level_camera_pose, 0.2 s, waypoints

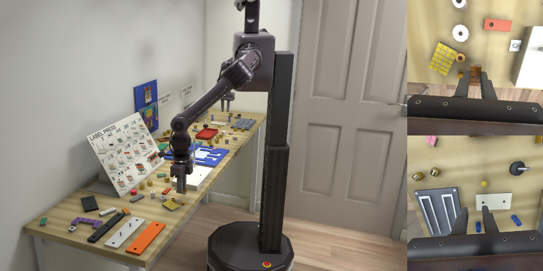R 148 653 2326, 0 100 0, -93 0 37, 25. L -86 713 1337, 0 100 0, 39 0 92, 19. Base. Camera 766, 0 34 94, 100 -1 0
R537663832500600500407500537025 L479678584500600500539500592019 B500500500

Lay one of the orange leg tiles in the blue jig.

L484672592500600500538500592011
